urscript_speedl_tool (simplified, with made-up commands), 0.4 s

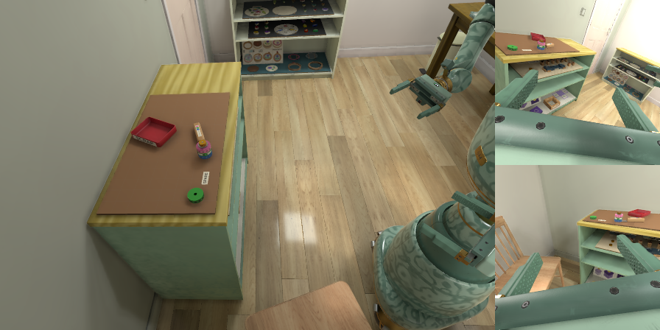R 482 551 735, -89 7 -46, -46 -19 87, 110. L 387 525 312, -60 7 80, 80 -7 60, 110. Base. Camera 728, -4 74 67, 100 6 0

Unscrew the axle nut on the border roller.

right: speedl(in_tool([0.000, 0.000, 0.000, 0.00, 0.00, 0.00]), a=5)
right: rq_move(0)
left: speedl(in_tool([0.000, 0.000, 0.000, 0.00, 0.00, 0.00]), a=5)
left: rq_move(0)
set_base([0.039, -0.027, 0.035])
